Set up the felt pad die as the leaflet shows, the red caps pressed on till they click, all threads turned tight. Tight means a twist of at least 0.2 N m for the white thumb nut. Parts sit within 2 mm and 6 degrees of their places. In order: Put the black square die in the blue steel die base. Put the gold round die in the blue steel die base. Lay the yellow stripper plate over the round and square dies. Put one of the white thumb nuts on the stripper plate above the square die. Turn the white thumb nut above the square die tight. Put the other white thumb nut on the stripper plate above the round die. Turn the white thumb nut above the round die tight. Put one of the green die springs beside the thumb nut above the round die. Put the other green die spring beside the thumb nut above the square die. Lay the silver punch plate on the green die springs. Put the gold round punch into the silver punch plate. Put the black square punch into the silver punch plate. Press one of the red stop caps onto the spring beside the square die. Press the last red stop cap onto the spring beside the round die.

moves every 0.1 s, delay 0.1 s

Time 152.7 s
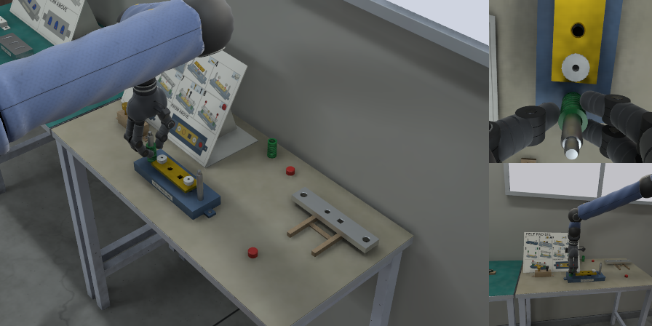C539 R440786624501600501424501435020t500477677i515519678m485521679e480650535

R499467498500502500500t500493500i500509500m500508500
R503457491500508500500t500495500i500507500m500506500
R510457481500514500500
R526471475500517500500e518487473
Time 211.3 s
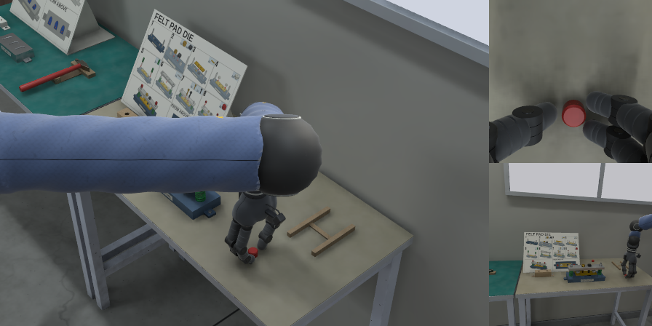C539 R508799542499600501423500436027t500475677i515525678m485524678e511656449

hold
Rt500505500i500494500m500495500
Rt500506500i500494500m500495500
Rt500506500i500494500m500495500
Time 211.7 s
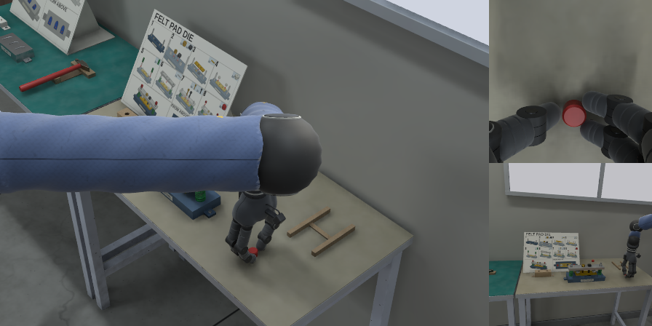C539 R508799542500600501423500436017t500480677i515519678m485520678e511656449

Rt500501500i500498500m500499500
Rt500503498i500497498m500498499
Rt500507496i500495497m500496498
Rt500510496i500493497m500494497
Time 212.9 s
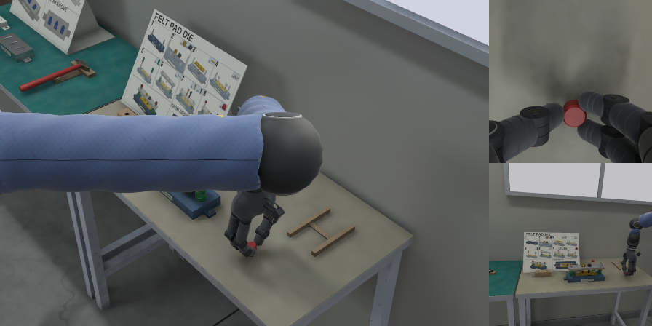C539 R506792544500600501423500436012t500483676i515517678m485518678e511654449

R469467537e498487535
R468471540
R467471541
R467471539
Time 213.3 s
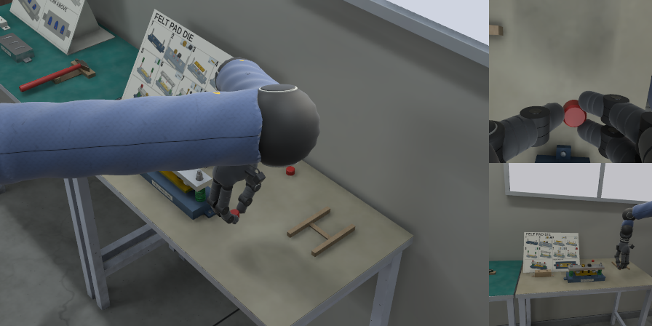C539 R493779560500600501423500436012t500483676i515517678m485518678e510648464

R469469538
R470468537e492487538
R471472537500500499500e491486538
R473481533e490490537
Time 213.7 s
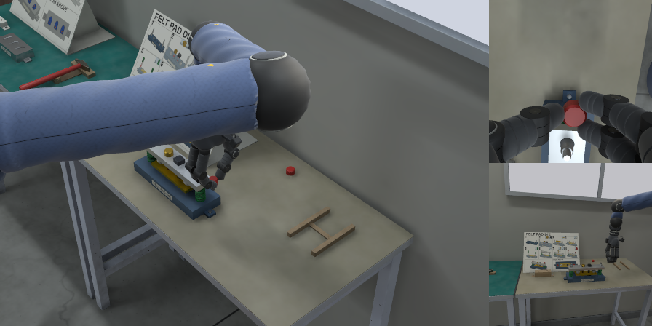C539 R481766576500600501423500436012t500483676i515517678m485518678e507643480

R481498522
R491511510
R497513501
hold
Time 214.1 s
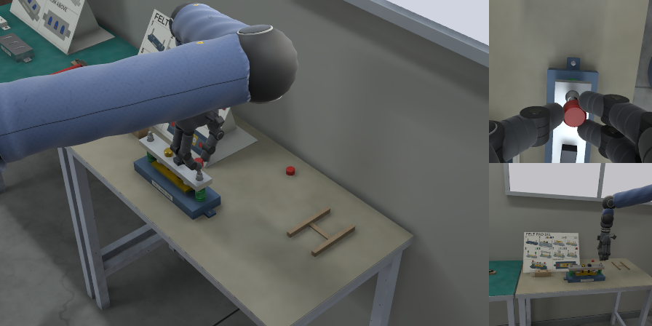C539 R475767584500600500423500436012t500483676i515517678m485518678e505644487

hold
hold
hold
R499501500
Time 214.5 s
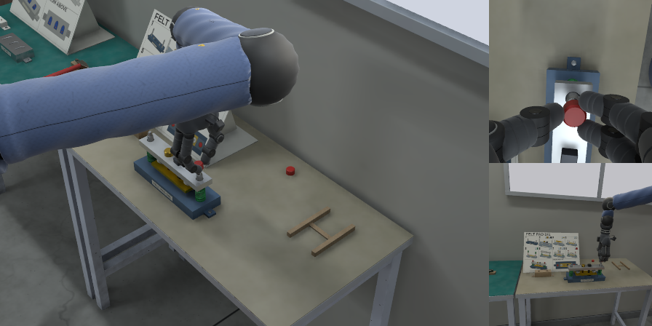C539 R475767584500600501423501436012t500483676i515517678m485518678e505644487

R500503499500500501500
R500503499
R499503499
R498503499
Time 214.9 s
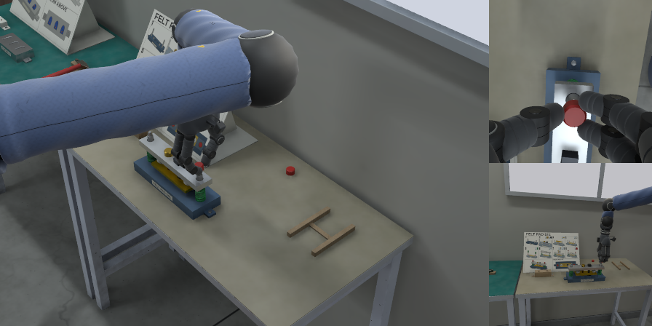C539 R475769584499600501423500436012t500483676i515517678m485518678e505645487

R498503499
R499503500
R499503500
hold
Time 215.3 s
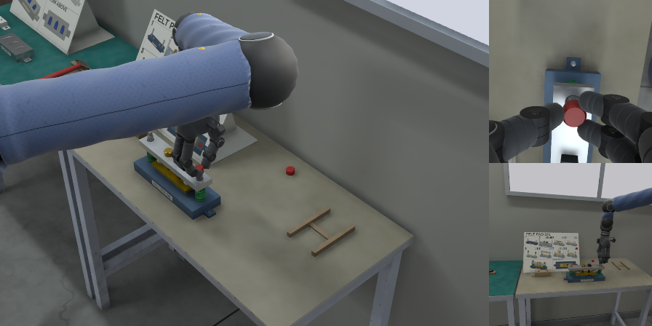C539 R475771584499600501423500436012t500483676i515517678m485518678e505646488

hold
hold
R498500499t500512495i500490496m500490496
R498502499t500514494i500487495m500488495
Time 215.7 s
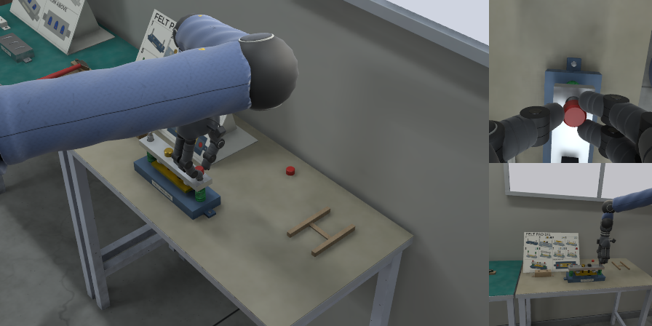C539 R475771584499600501423500436012t500483676i515517678m485518678e505646488

R499503499t500515494m500488495
R499504500
R499506500
R499507499
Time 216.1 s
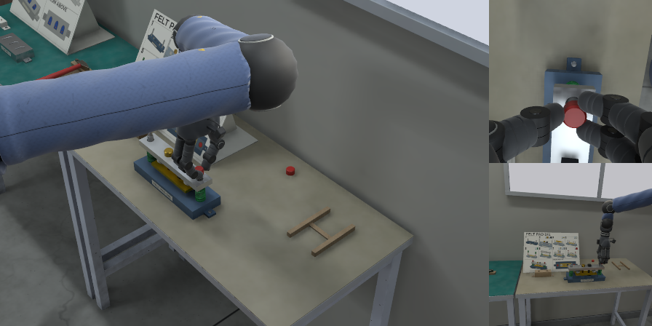C539 R475772584499600501423500436011t500483676i515516677m485517677e505647488

R498507499
hold
R499499500
hold
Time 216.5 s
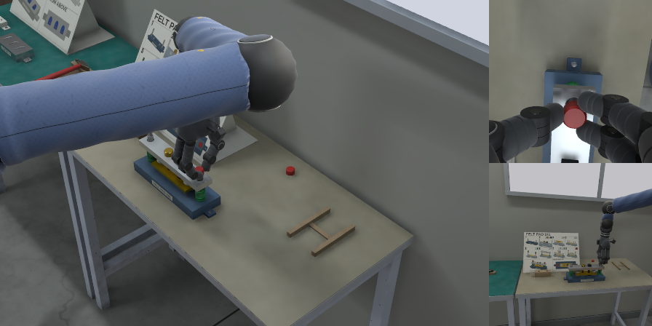C539 R475772584499600501423500436011t500483676i515516677m485517677e505647488

hold
hold
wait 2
R498497500
R498495500
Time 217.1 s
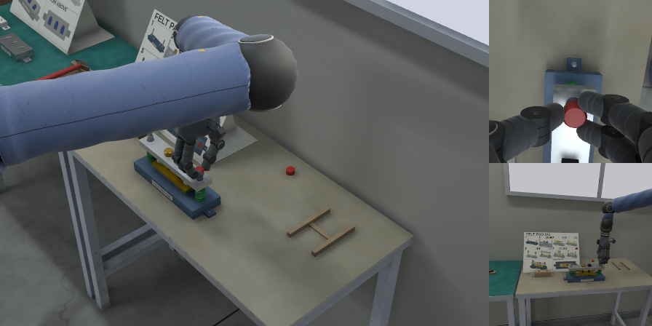C539 R475772584499600501423500436011t500483676i515516677m485517677e505647488

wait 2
Rt500508497i500494498m500494498
R498497500t500500499i500499500m500499500
Rt500499500i500501500m500501500
R498498500t500498500i500502500m500503500
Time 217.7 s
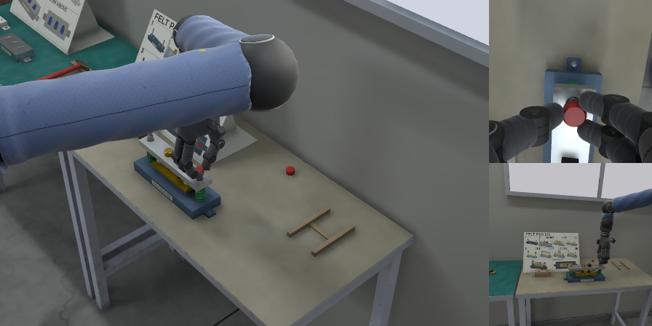C539 R475772584499600501423500436014t500481676i515518678m485518677e505646488

Rt500497500i500504500m500504500
R499495499t500491500i500508500m500508500
R500482499500502500500i500508499m500506500
R503471501500504500500i500505500
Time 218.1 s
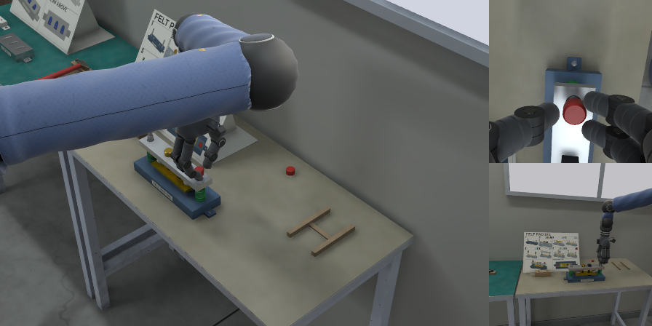C539 R475769584499600501423500437028t500474676i515525678m485525677e505645487

R519477509500510499500
R536494517499516499500
R546511521499519500500e496507515
R547519524500520500500m500500501
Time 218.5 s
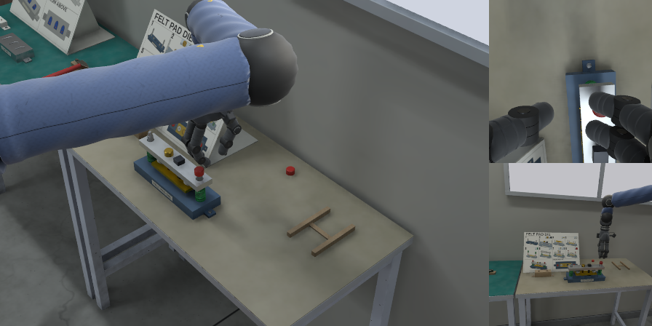C539 R488766590499600500412499453032t500472676i515527678m485526677e504645489

R546519525500520499500
R546518526500519498500
R546514528501519498500
R546514528501520498500
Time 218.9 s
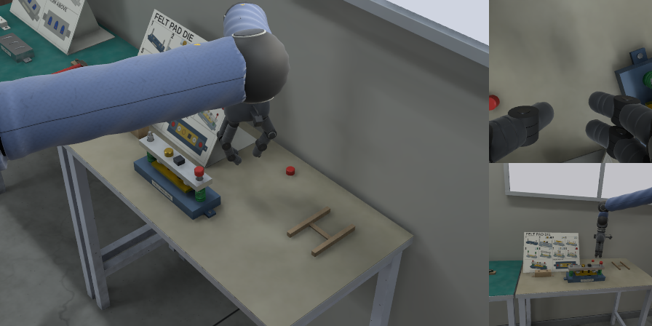C539 R508774601499600499402499480032t500472676i515527678m485527678e501651500

R546514529501520498500
R544516529500519498500
R540519527500518498500
R533522523501517498500
